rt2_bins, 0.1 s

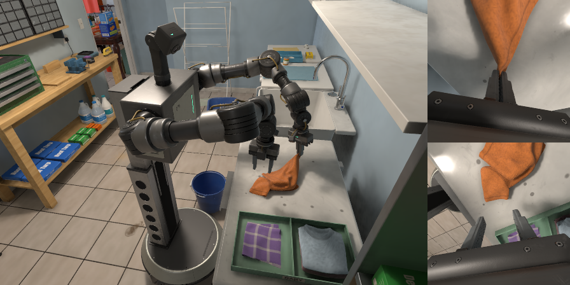R 481 -59 1010, 0 -1 -100, 99 -12 0, 52. L 632 194 928, 13 2 -99, -80 59 -10, 4. Base. Camera 556 -858 1713, -27 77 -58, 95 30 -4

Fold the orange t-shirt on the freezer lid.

0 128 137 121 129 128 116 147 128 128 128 128 128 128 255 128 128 128
